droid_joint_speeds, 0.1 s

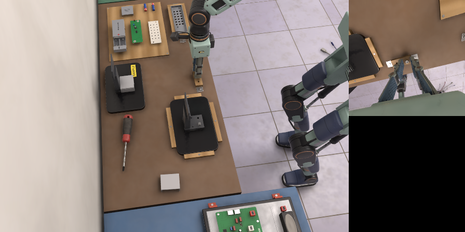R joints -11 55 -15 83 17 45 -19, 606 12 838, 0 -1 -100, 15 -99 1, 24. Torso joints 385. Base. Camera 660 812 1809, 3 -52 -85, -100 -2 -2

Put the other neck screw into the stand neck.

[0.00, 0.00, 0.00, 0.00, 0.00, 0.00, 0.00, 1.00, 0.000, 0.000, 0.000, 0.00]
